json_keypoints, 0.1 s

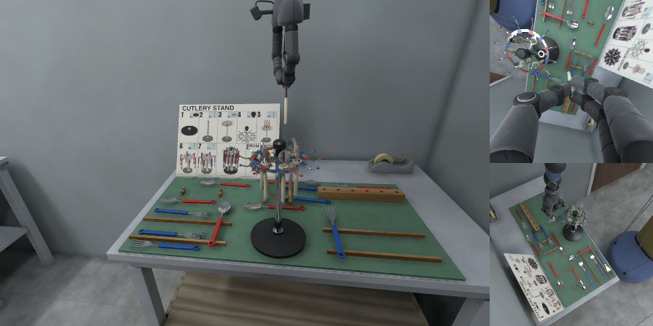R 750 -318 414, 3 -1 -100, 97 24 3, 0, tips 0 -10 175, 15 8 177, -15 7 177. Base. Camera 76 -320 504, 88 16 -44, 15 -99 -5
{"arm": {"points": [745.9, -317.3, 534.1, 739.9, -320.7, 413.8, 759.3, -315.8, 414.4], "thumb": [0.0, -9.6, 175.4], "index": [15.2, 7.8, 176.9], "middle": [-15.2, 7.2, 177.4]}, "base": [0.0, 0.0, 0.000]}

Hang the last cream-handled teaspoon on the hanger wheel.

{"arm": {"points": [692.1, -298.5, 539.6, 685.2, -301.5, 419.4, 704.4, -296.0, 419.9], "thumb": [0.0, 1.2, 170.3], "index": [15.2, -0.4, 173.4], "middle": [-15.2, -1.2, 173.8]}, "base": [0.0, 0.1, 0.000]}
